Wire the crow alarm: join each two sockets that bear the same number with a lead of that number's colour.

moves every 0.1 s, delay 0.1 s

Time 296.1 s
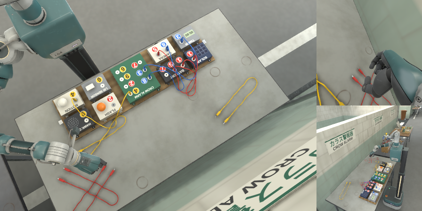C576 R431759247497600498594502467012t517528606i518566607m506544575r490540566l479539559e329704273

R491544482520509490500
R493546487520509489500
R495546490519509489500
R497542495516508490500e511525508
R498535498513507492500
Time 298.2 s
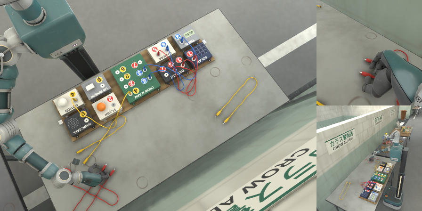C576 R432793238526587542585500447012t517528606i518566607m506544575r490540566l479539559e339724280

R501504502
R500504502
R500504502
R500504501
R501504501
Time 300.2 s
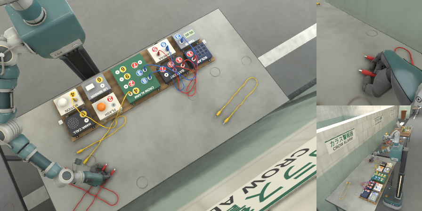C576 R432798238527587542585500447009t518530606i518563608m506544575r490540566l479539559e341727281

Ri500495500
Rt500502500
Rt500502500i500495500
Rt500499500i500499500
Rt500505497i501494497m500500498r500501499l500500499
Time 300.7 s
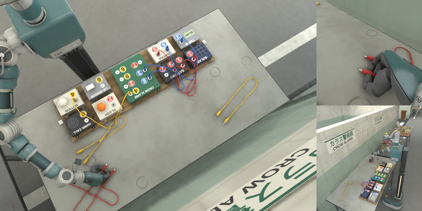C576 R432798238527587542585500447002t518533606i518557608m506544575r490540566l479539559e341727281

Rt501512494i502489493m500500497r500500497l500500497
Rt502514493i503487492m500500497l501500497
Rt501510496i502491495m500500497r500500497
Rt500507497i501493497m500500497r500500497l501501498
R501496501m500500497l500500498
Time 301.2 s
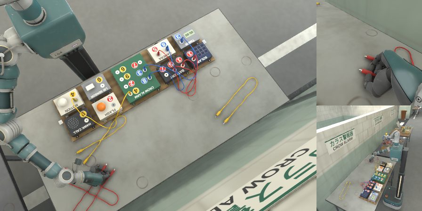C576 R432798239526587542585500447000t518535605i519556607m506544571r491540563l479539556e341727281

R501493501m500500497r499500497l500500498
R501487501m500500497r499500497l500500498
R500479502499500501500
R502467504494497504500t501507497m500500497r500501498l500501498
R505459507487493507500t501507496i501492495m500500497r500501498l500501498
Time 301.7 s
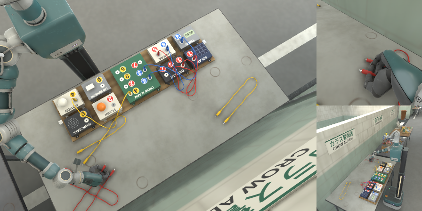C576 R432793238526587542585500447000t517535606i519556608m507544567r490540559l479540553e339725280

R510455511482491510500t501509495i502491494
R513455516480490511500t501511494i502489493m500501498r500501499l500501499
R517458521478489511500t502513493i503488492r500502499
R519462524477489510500t502514492i502486491
R523467528477489509500t503516491i500485491
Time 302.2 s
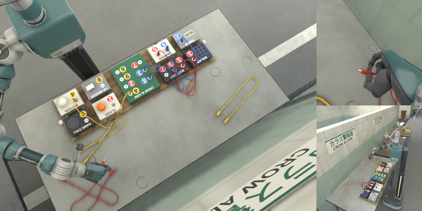C576 R436771244506599514592500461000t517535606i522555607m507545563r490541557l478541551e334711274

R525472532477489508500e519493491
R527479534477489507500e525497492
R529484536476489506500i503486490e531503494
R530491538476489505500t502514492i503487491e536508496
R530497539475490504500t502512493i503488492r500501499
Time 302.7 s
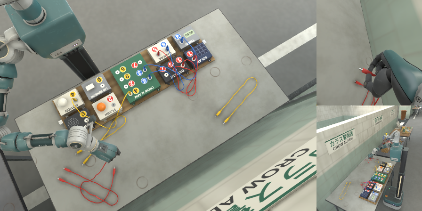C576 R449758259494595470598500481000t518535606i519555608m507545563r490542556l478541551e345708270

R529506538475490503500t501507496i501493495m500501499l500501499
R527511535477490502500
R517508522485493501500t501506497i502494496
R506503508
Ri501493496
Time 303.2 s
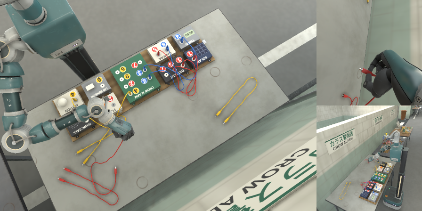C576 R463759275498576435600500497001t518535606i519556608m507546562r490543555l478542550e364717271

R499500500
hold
hold
hold
R501500502
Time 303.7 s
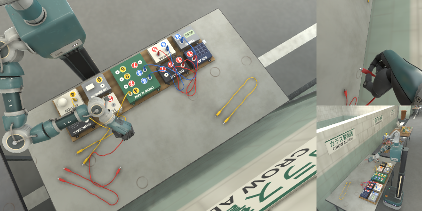C576 R462759275499576435600500498001t518535606i519556608m507546562r490543555l478542550e364717272

hold
hold
hold
B500501503
B499503513
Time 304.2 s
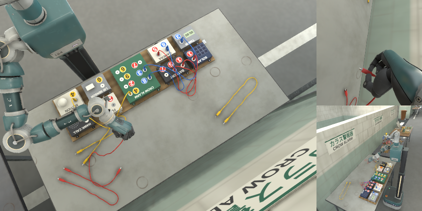C576 R463760275499576435600500498001t518535606i519556608m507546562r490543555l478542550e364717272

B497507526
B495510541
B494513552
R501499502 B493516562
B492518569
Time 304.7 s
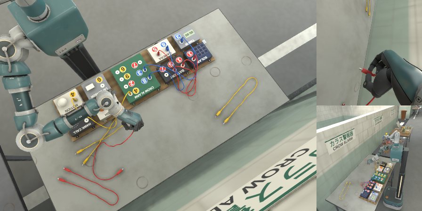C576 R477760288506576435600500509001t518535606i519556608m507546562r490543555l478542550e379717273

B491518574
B491518576
B491518575
B492518571
B493516564
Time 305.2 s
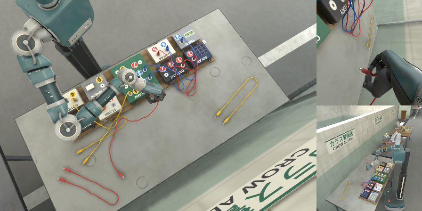C576 R504759324523576439594500535001t518535606i519556608m507546562r490543555l478542550e414717284

B494514555
B495511545
B496508533
B498504519
hold
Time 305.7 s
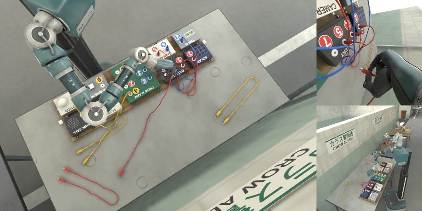C576 R517760354534576444585500553001t518535606i519556608m507546562r490543555l478542550e436717297

hold
hold
hold
hold
hold
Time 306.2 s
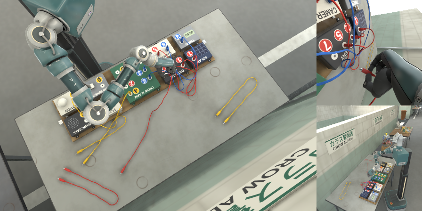C576 R518760355535576445585500553001t518535606i519556608m507546562r490543555l478542550e437717298

hold
hold
R500514514492496495500
R500527527484491489500
R499533528482490488500t500507497m500499501
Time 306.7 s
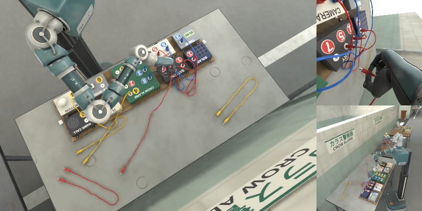C576 R518763359541570441582500557001t518535606i519556608m507546562r490543555l478542550e438718300

R499530518485492489500t500506497
R498525509490494492500e499512510
R498519504495496496500t500506497e499506505
R499511502t500508497i501492496
R499504502
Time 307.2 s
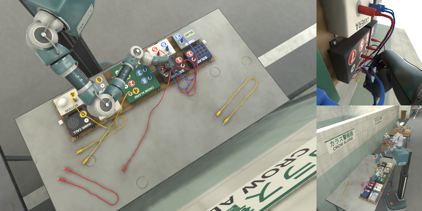C576 R518776365557550435575500566000t518535606i519556608m507545563r490543555l478542550e439728308

hold
hold
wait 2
R500499500
hold
R499500500
